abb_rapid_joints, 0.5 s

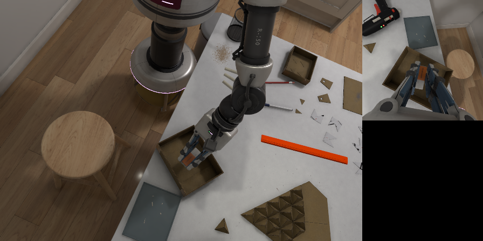R joints -38 70 78 -59 29 -69, 576 294 831, 45 -18 -88, -36 -93 0, 21. Torso joints 145. Camera 790 243 1521, -40 -2 -92, -38 91 15
MoveAbsJ [-38.3,70.1,78.1,-58.6,29.2,-68.8], vmax, fine, tool0;
g_MoveTo 20.8;
Set_torso [144.7];

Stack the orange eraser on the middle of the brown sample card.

MoveAbsJ [-38.3,75.8,74.1,-61.2,28.4,-65.8], vmax, fine, tool0;
g_MoveTo 11.5;
